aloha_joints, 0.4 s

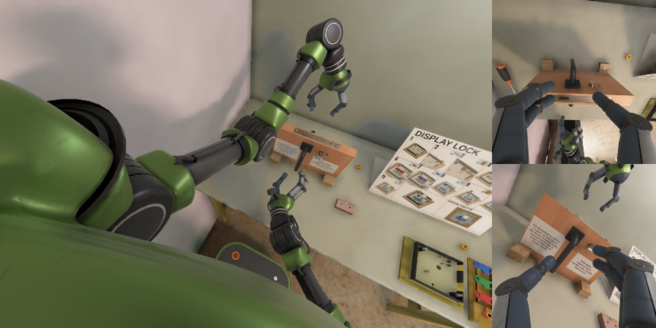R joints -53 -22 115 -34 -35 93, 451 21 152, 100 0 0, 0 -75 67, 55, tips 0 -37 145, 12 36 146, -12 36 147. L joints -11 51 68 45 -108 120, 683 22 283, -9 -4 -100, -2 -100 4, 55, tips 0 37 146, 12 -35 146, -12 -36 146. Torso joints 637. Base. Camera 92 29 825, 43 22 -88, 46 -89 0
[-0.188, 0.886, 1.189, 0.793, -1.888, 2.098, 0.44, 0.000, 0.037, 0.146, 0.012, -0.035, 0.146, -0.012, -0.036, 0.146, -0.919, -0.383, 2.013, -0.589, -0.611, 1.631, 0.44, 0.000, -0.037, 0.145, 0.012, 0.036, 0.146, -0.012, 0.036, 0.147, 0.637, 0.000, 0.000, 0.000]

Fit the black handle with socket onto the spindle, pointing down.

done
